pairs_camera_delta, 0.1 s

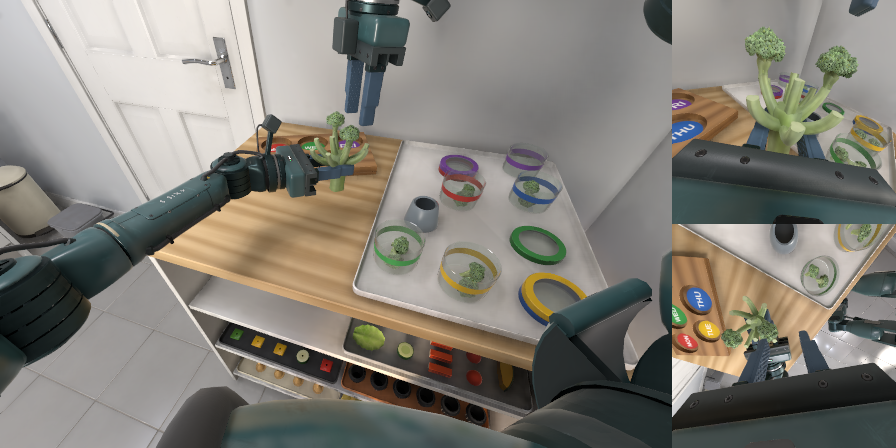R 35 -173 435, -8 75 65, 38 63 -68, 42. L 14 -117 561, 92 -18 34, 37 64 -68, 33. Base. Head -21 43. Camera 1264, 0 -73 -68

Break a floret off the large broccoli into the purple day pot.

R: position x=+0 y=+0 z=+0 | L: position x=+0 y=+0 z=+0 grip=-13 | base forward=+4 left=-2 turn_left=+0.0
